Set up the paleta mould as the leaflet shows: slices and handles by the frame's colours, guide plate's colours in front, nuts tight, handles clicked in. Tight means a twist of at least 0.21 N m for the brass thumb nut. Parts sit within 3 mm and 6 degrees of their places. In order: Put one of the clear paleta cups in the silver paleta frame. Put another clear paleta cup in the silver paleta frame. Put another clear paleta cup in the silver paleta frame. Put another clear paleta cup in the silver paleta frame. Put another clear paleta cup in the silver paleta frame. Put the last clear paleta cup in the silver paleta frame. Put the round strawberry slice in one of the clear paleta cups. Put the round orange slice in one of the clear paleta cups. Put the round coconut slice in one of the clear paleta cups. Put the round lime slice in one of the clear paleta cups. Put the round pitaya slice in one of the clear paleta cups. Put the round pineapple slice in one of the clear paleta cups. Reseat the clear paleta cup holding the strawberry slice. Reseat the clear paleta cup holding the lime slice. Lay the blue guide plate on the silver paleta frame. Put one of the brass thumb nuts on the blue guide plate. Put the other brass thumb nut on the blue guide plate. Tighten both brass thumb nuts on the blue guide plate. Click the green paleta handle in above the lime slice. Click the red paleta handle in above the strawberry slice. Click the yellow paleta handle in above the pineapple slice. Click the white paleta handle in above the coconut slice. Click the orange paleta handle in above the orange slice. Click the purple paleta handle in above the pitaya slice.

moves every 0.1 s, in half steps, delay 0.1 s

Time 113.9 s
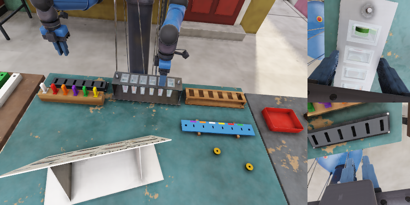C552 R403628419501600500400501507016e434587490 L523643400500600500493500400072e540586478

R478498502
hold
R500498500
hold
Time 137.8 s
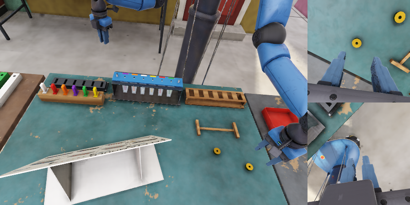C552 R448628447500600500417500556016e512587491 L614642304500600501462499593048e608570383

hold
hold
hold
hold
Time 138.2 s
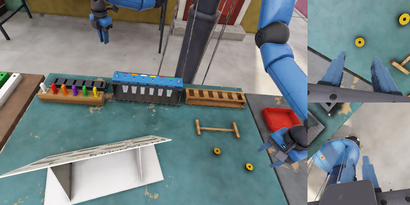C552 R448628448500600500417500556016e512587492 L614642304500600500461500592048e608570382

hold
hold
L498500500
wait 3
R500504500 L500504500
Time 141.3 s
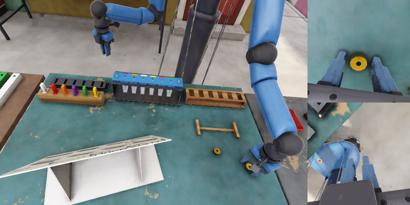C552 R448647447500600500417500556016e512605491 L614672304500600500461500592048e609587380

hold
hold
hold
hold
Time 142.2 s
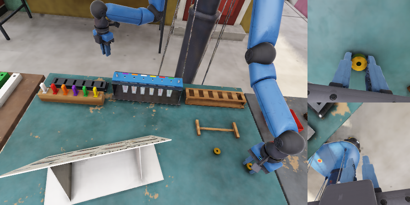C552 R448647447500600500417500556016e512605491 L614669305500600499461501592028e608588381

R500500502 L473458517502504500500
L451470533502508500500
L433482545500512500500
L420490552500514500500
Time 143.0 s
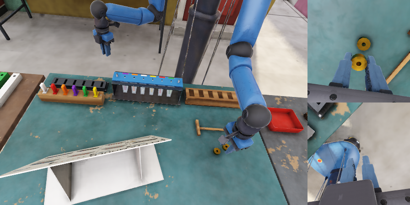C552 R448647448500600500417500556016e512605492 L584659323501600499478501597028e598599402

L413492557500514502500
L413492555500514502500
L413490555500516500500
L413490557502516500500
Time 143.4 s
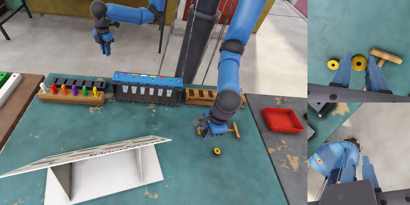C552 R448647448500600500417500556016e512605492 L567658334501600499488501599028e595601409

L413490557502514502500
L413490555500514502500
L413490555500514502500
L413490557500516500500
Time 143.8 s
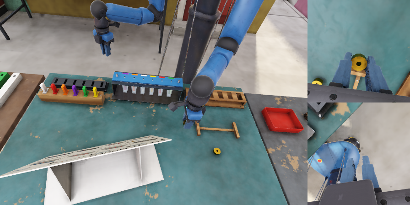C552 R448647448500600500417500556016e512605492 L545655348500600499500501600028e590602414

L413490557500516500500
L413490555502514502500
L415490555502514502500
L416490552500514500500
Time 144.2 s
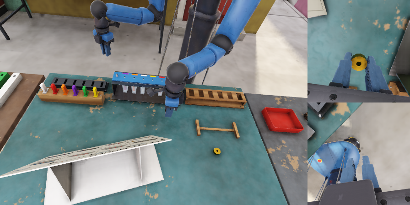C552 R448647448500600500417500556016e512605492 L527654359501600500511500599028e585601415

L424490549500514500500
L442492537500510502500
L466496523500506502500
L483496509
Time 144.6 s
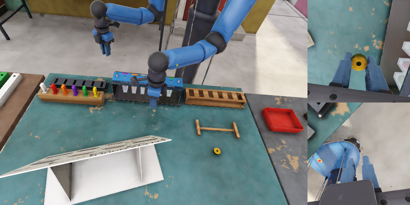C552 R448647448500600500417500556016e512605492 L512652369501600499520501598028e577599415

L496498503
hold
hold
R500498500 L500498500
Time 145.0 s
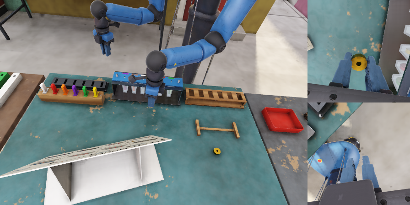C552 R448647448500600500417500556016e513605492 L511652369500600500520500598028e577599415

R500488500e500490500 L500488500e500488498
R500474500e500472500 L500472500e500472498
R500460500e500460500 L500460500e500460498
R500456502e500458500 L502456500e500458500
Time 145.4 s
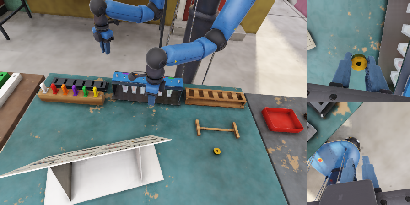C552 R448642447500600500417500556016e512603491 L511648369500600500520500598028e577596415

R500460502e500460500 L502460500e500458500
R500474500e500470500 L500474500e500470500
L500490500
hold
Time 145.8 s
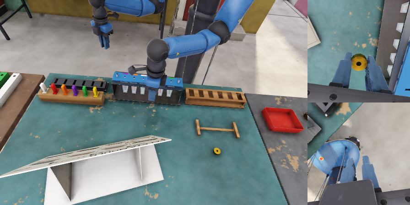C552 R448635448500600500417500556016e512594491 L511640369500600499520501598028e577587415

hold
hold
L490496510
L477494519502500500500
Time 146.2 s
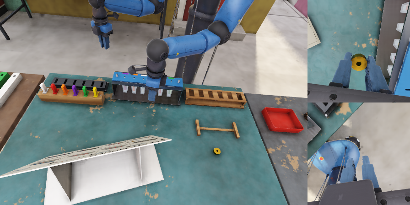C552 R448635447500600500417500556016e512594491 L511640369500600500520500598028e577587415

L459492532
L443490543500502502500
L431488554
L427488558
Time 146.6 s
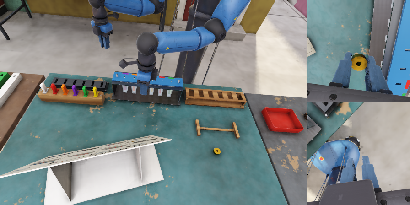C552 R448635447500600500417500556016e512594491 L499639379500600500521500598028e569585416

L425488559
L425490559
L425492559
L427494558
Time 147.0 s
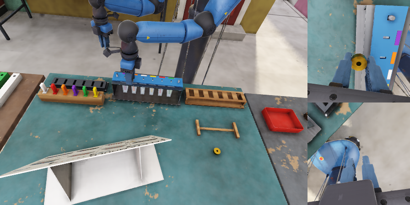C552 R448635448500600500417500556016e512594491 L484637390500600500521500598028e560581417

L431494556
L438496550
L456496537
L474498523
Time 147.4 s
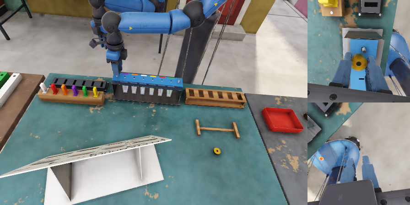C552 R448635448500600500417500556016e512594491 L468636402500600500521500598028e546571421

R502498500 L488498510
hold
hold
hold
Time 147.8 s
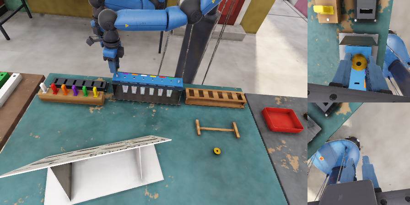C552 R448635448500600500417500556016e512594491 L467636404499600500521500598028e545570421

L508510499
L512520498500500498500
L510520498
L506514499
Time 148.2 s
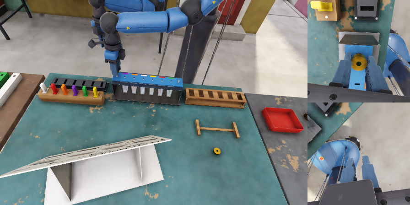C552 R448635448500600500417500556016e512594491 L468639403500600500521500598028e546571421

L504512499
L500510502
L500508502
L500502500
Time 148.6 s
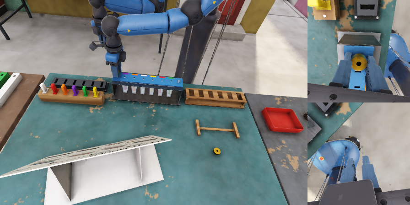C552 R448635448500600500417500556016e512594491 L469642404500600500521500598028e546571421

hold
hold
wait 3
L502498502
hold
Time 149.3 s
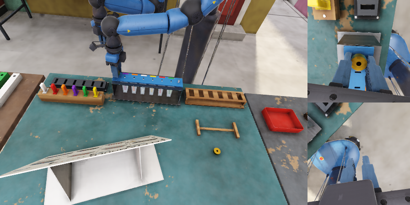C552 R448635448500600500417500556016e512594491 L469642403500600500521500598028e546571421

hold
L502504500
L502510500500500500520
hold
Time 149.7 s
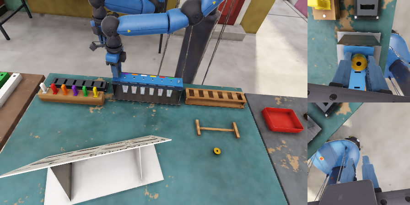C552 R448635448500600500417500556016e512594491 L469642403500600500521500598028e546571421

hold
hold
hold
hold
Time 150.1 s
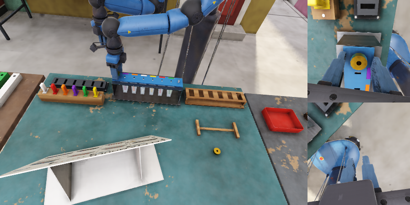C552 R448635448500600500417500556016e512594491 L469643403500600500521500598048e546571421

L500486500
L502472500
L511472492
L525482481500498500500
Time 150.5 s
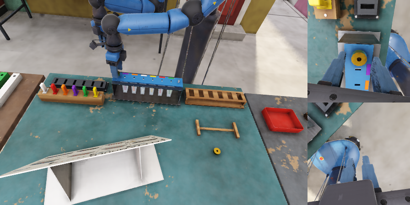C552 R448635448500600500417500556016e512594491 L469639403500600500521500598048e547572421

L546492463500496500500
L565500447500494500500
L576508441500492498500
L580510438500492498500
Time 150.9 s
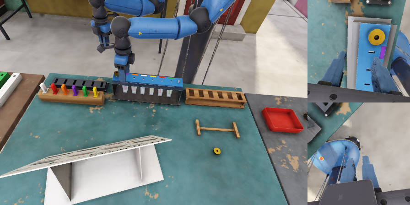C552 R448635448500600500417500556016e512594491 L483638392500600500517500599048e559580419

L582510438500494500500
L582512438500494500500
L582514438500492500500
L580514438500492498500
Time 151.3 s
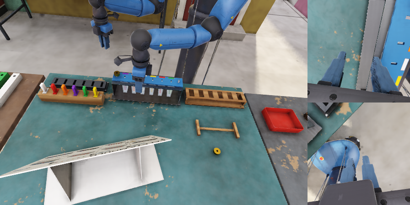C552 R448635448500600500417500556016e512594491 L499640380500600500512500599048e569585417

L580516440500492498500
L582518440500492500500
L582518440500492500500
L580518440500492498500
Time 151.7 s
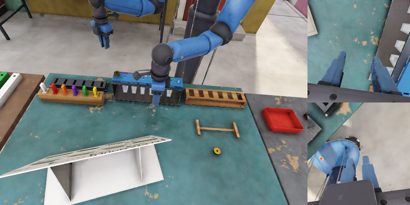C552 R448635448500600500417500556016e512594491 L520645365500600501505499600048e582589416

L580520440498492498500
L582522440498492498500
L581520442500492500500
L583520442500492500500
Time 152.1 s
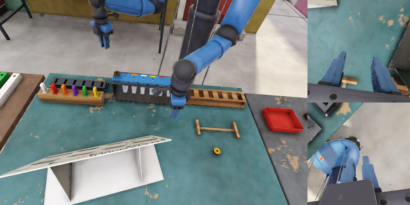C552 R448635448500600500417500556016e512594491 L538649352500600501499499600048e588590414

L583520442500492498500
L580520440498492498500
L580520440498492500500
L582520440500492500500
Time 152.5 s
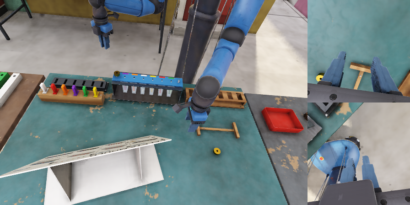C552 R448635448500600500417500556016e512594491 L557654339500600500493500600048e592590410

L582520440500492498500
L580518440498492498500
L577518443498492498500
L570516448500492500500
